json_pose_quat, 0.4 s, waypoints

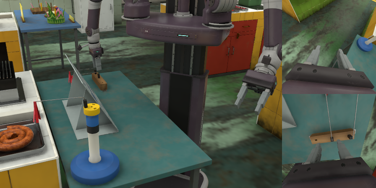R -142 -538 119, -4 6 -100, -65 -76 -2, 52. L 419 379 309, 74 -20 -64, -26 -97 1, 56. Base. Camera 1381 435 766, -83 -37 -42, -41 91 1
{"right": {"position": [-0.142, -0.538, 0.119], "rotation": [0.023, -0.938, 0.345, 0.032], "gripper": 0.052}, "left": {"position": [0.419, 0.379, 0.309], "rotation": [0.059, 0.899, -0.116, 0.418], "gripper": 0.056}, "base": [0.000, 0.000, 0.000]}

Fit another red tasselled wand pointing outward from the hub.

{"right": {"position": [-0.157, -0.540, 0.107], "rotation": [0.021, -0.930, 0.366, 0.034]}, "left": {"rotation": [0.059, 0.900, -0.115, 0.417]}}
